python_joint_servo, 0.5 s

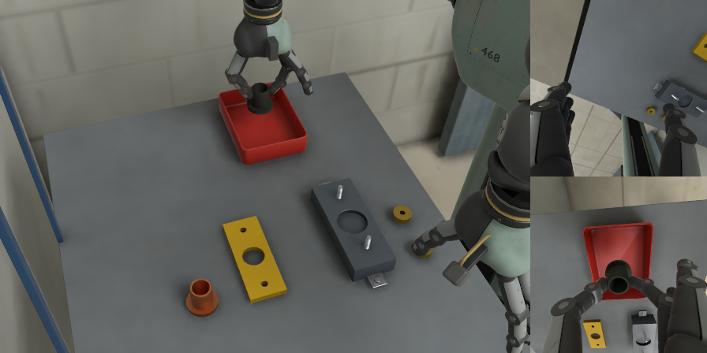R joints 148 54 -133 127 -78 28 -6, 419 -301 97, 1 0 -100, -93 36 -1, 26, tips 0 -23 144, 23 87 142, 0 21 146, -23 80 145. L joints 144 27 -129 98 -75 44 -119, 523 199 183, 0 0 -100, 0 -100 0, 126, tips 0 76 145, 23 -74 147, 0 -74 147, -23 -74 147. Torso joints 603. Base. Camera 958 329 785, -44 -50 -74, -76 65 2
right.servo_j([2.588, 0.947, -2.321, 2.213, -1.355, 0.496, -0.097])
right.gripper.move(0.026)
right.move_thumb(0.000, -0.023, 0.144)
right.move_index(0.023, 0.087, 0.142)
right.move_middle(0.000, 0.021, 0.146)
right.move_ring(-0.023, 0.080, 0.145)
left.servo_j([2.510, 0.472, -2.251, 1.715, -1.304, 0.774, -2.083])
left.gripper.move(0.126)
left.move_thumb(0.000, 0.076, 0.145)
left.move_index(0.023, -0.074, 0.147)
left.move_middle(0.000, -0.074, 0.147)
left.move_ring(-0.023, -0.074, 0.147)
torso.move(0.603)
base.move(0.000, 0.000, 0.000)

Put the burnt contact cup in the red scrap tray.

right.servo_j([2.507, 0.964, -2.333, 2.247, -1.305, 0.400, -0.061])
right.gripper.move(0.011)
right.move_thumb(0.000, -0.008, 0.139)
right.move_index(0.023, 0.086, 0.142)
right.move_middle(0.000, -0.001, 0.137)
right.move_ring(-0.023, 0.079, 0.145)
left.servo_j([2.510, 0.473, -2.251, 1.716, -1.304, 0.773, -2.083])
